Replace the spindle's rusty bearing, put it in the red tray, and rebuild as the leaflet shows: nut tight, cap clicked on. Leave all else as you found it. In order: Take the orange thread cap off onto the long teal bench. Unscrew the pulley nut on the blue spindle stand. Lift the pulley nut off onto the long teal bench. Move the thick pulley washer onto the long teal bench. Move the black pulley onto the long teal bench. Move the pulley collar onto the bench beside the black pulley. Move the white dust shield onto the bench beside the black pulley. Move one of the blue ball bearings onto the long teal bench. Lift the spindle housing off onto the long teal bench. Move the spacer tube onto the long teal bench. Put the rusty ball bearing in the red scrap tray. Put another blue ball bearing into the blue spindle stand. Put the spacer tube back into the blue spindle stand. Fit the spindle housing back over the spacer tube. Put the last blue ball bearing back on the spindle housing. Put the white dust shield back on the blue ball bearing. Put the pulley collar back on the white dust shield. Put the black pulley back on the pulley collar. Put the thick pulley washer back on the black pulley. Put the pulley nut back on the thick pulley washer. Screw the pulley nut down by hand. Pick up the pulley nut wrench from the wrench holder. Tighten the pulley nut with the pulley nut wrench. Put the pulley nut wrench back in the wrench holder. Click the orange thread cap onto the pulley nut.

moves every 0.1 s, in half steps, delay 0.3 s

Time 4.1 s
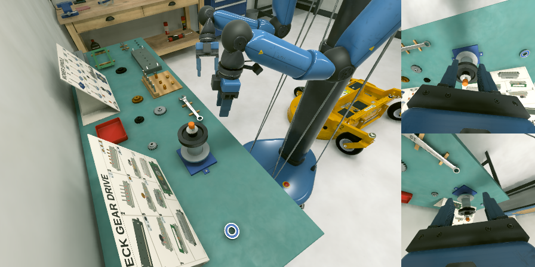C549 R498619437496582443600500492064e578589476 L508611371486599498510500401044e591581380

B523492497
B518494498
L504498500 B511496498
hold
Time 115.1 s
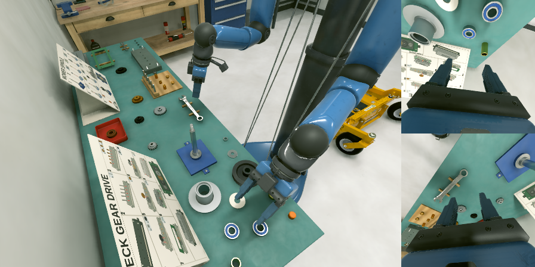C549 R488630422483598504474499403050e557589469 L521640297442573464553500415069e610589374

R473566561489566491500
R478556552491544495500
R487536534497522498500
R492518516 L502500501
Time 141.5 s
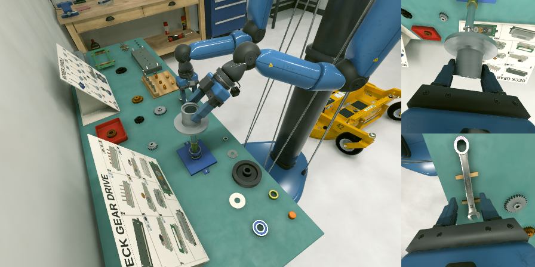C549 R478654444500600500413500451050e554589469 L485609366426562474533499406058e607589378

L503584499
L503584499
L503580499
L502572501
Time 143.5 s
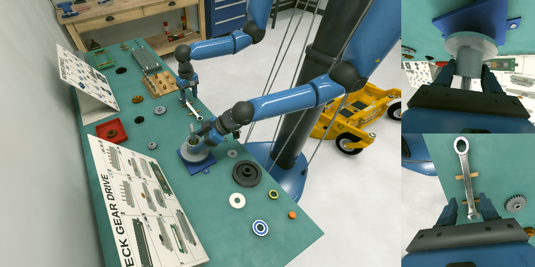C549 R478654443500600500413500450050e554589469 L484649367426567504494500400058e604589376

hold
L502502501500500500518
hold
hold
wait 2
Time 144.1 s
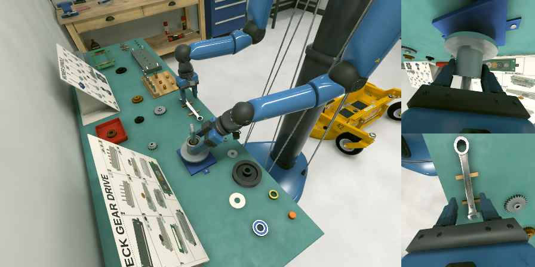C549 R478654443500600500413500450050e554589469 L484649367426567505494500400058e605589376

hold
hold
hold
L505492499
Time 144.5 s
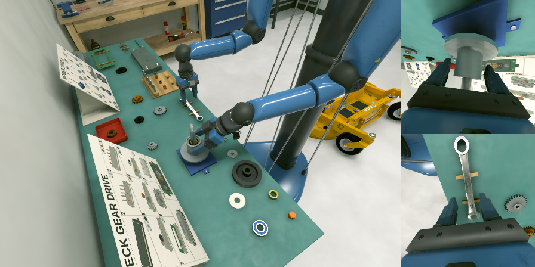C549 R478654443500600500413500451050e554589469 L485649367426567505494500400076e605589376

L513482498
L532464498
L551446496
L563442484500496496500
L567452470500488488500
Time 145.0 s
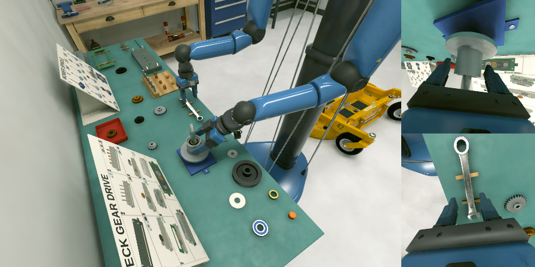C549 R478654443500600500413500451050e554589469 L487646367426567505494500400076e609589377

L570474442501478479500
L572498415502468469492
L571520398504460463500
L566532390507458462500
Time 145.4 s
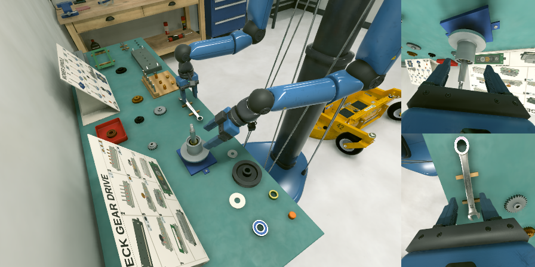C549 R478654443500600500413500451050e554589469 L501635362430571500500500400076e621589379

L562540390509458461500
L559542391512458461500
L556546391516458463500
L552548394519460465500
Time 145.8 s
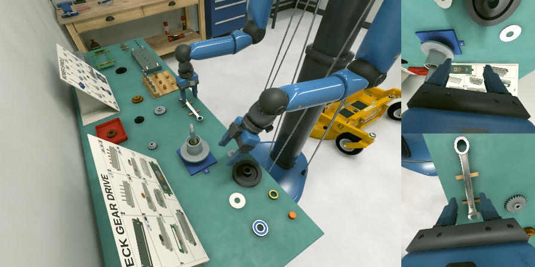C549 R478654443500600500413500451050e554589469 L516640339453587487529501404068e615589379

L550550394521460466500
L548550398521460468500
L540544410519468476500
L532536424514478485500
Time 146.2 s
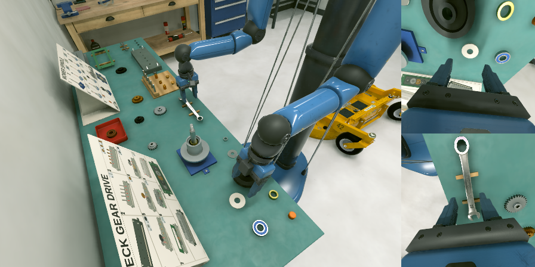C549 R478654444500600500413500451050e554589469 L528650316483598489556501417068e600588367

L519524449505488491500
L511512474
hold
L501500498
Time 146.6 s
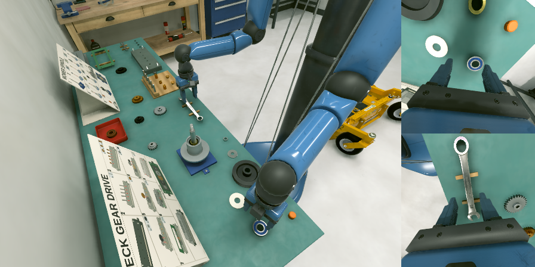C549 R478654443500600500413500450050e554589469 L536659297499600500573501431068e590583353

L500500500500500500500
hold
hold
hold
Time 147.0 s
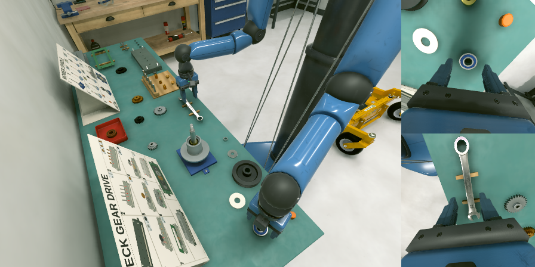C549 R478654444500600500413500450050e554589469 L537660295500600500573500432068e589582352

L500504500
L500512500
L500524500
L500534500
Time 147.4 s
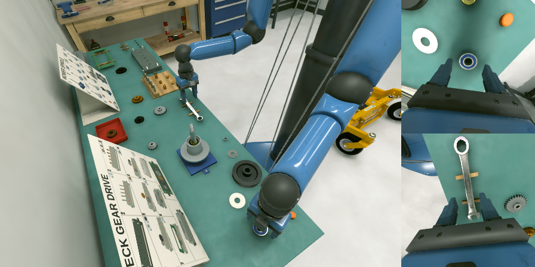C549 R478654443500600500413500450050e554589469 L536661295500600500573500432068e589582352

L500528500
L500516500
hold
hold
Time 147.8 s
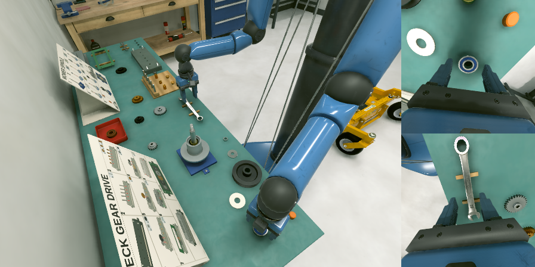C549 R478654443500600500413500451050e554589469 L537667295500600500573500432068e588581350

L500498500500500500460
L500500500500500500460
L500500500500500500460
hold
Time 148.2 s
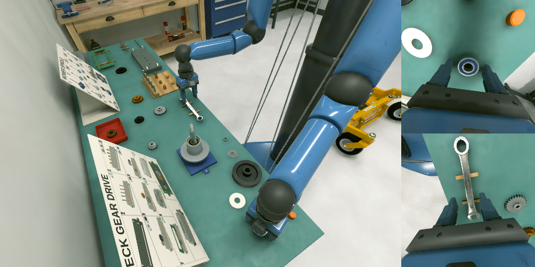C549 R478654443500600500413500450050e554589469 L536668295500600500573500432068e588581350

L500500500500500500460
L502500501500500500460
L502500501500500500490
L500500500500500500490
